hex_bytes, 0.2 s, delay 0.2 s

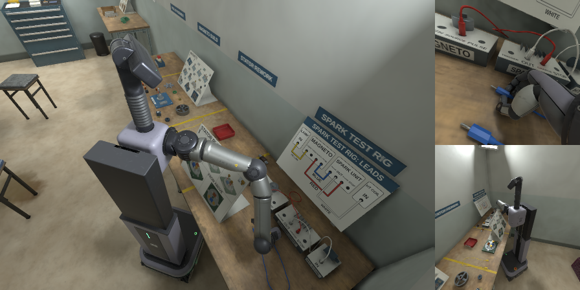R 272 987 376, -10 88 46, 98 0 22, 4, tips 15 26 91, 15 49 92, 6 36 62, -8 34 55. Base. Camera 986, 2 73 68, 100 -3 0

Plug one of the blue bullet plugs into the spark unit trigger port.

800800800800800800FFF8028008008048098088018007F0800800800800800800
